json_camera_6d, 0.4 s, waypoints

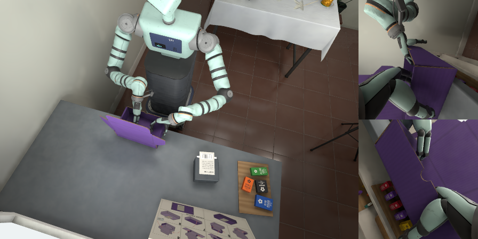R -247 -9 1167, -22 53 82, -4 83 -55, 81, tips 12 -10 103, 17 89 104, 4 89 105. L -117 66 1095, -35 79 50, 92 39 2, 57, tips 12 -2 105, 18 -76 105, 3 -68 105. Base. Camera 1863, 6 -44 -90
{"right": {"position": [-0.247, -0.009, 1.167], "rotation": [0.974, 0.153, 0.167, -0.035, 0.833, -0.553], "gripper": 0.081, "thumb": [0.012, -0.010, 0.103], "index": [0.017, 0.089, 0.104], "middle": [0.004, 0.089, 0.105]}, "left": {"position": [-0.117, 0.066, 1.095], "rotation": [0.182, -0.464, 0.867, 0.919, 0.394, 0.018], "gripper": 0.057, "thumb": [0.012, -0.002, 0.105], "index": [0.018, -0.076, 0.105], "middle": [0.003, -0.068, 0.105]}, "base": [0.000, 0.000, 0.000]}

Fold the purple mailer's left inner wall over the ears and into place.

{"right": {"position": [-0.248, -0.005, 1.175], "rotation": [0.975, 0.147, 0.167, -0.040, 0.852, -0.521], "gripper": 0.081, "thumb": [0.012, -0.010, 0.103], "index": [0.018, 0.089, 0.104], "middle": [0.005, 0.086, 0.107]}, "left": {"position": [-0.113, 0.072, 1.098], "rotation": [0.185, -0.467, 0.865, 0.936, 0.353, -0.010], "gripper": 0.042, "thumb": [0.013, -0.012, 0.105], "index": [0.018, -0.066, 0.106], "middle": [0.003, -0.063, 0.105]}, "base": [0.000, 0.000, 0.001]}
